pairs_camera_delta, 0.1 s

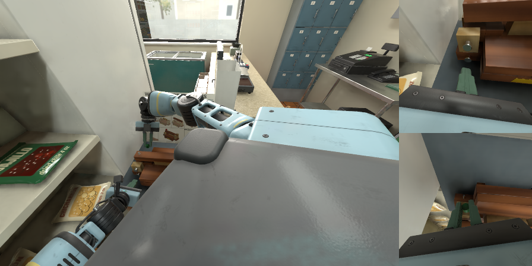R -272 60 701, -8 98 16, 97 3 25, 16. L -296 226 603, -8 -13 99, 96 25 11, 0. Base. Head -62 41. Camera 1421, 0 -75 -66

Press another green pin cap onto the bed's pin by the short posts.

R: position x=-8 y=+25 z=+14 rotation rx=+0.5 ry=+11.6 rz=+3.5 grip=-16 | L: position x=+0 y=+0 z=+0 | base forward=+0 left=+0 turn_left=+0.0
